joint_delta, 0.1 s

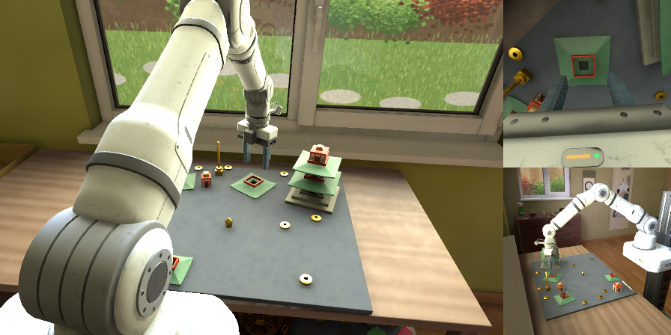R joints 9 54 77 0 50 22, 703 -105 105, 0 0 -100, -52 -85 1, 57. Torso joints 486. Base. Camera -159 -167 600, 86 7 -51, 10 -99 2

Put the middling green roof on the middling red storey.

R496531498506470522500 B500500500
